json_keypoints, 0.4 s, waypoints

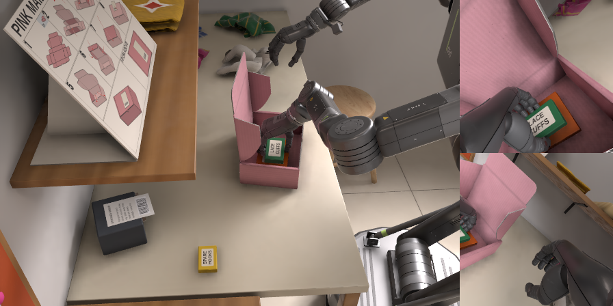R 483 -259 972, 25 8 -97, 92 30 26, 34, tips 15 22 124, 21 71 125, 4 72 125, -12 73 122, -27 74 109. L 489 -3 836, 0 0 -100, -100 3 0, 51, tips 16 -10 125, 21 -77 126, 4 -77 125, -13 -76 122, -28 -72 109. Base. Camera 441 1062 1750, 13 -74 -66, -99 -15 -2
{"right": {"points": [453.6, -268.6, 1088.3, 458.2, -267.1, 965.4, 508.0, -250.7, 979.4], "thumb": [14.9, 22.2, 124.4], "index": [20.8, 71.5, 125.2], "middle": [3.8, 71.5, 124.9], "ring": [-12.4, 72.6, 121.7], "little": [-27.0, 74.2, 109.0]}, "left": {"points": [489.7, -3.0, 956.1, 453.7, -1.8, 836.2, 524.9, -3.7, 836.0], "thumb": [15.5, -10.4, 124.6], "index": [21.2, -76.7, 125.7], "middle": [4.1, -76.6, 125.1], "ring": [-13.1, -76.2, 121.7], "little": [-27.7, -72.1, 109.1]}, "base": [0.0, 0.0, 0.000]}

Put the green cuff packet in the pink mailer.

{"right": {"points": [454.1, -268.9, 1088.3, 458.2, -267.7, 965.4, 508.0, -250.8, 979.3], "thumb": [15.3, 22.1, 124.6], "index": [20.8, 70.8, 125.3], "middle": [3.8, 71.4, 125.0], "ring": [-12.4, 72.5, 121.7], "little": [-27.1, 74.0, 109.0]}, "left": {"points": [489.7, -3.0, 956.1, 450.5, -1.6, 836.3, 528.1, -3.8, 836.0], "thumb": [15.4, -7.2, 124.5], "index": [21.2, -80.0, 125.7], "middle": [4.1, -79.7, 125.1], "ring": [-13.0, -81.0, 121.7], "little": [-27.6, -76.9, 109.1]}, "base": [0.4, 0.5, 0.000]}
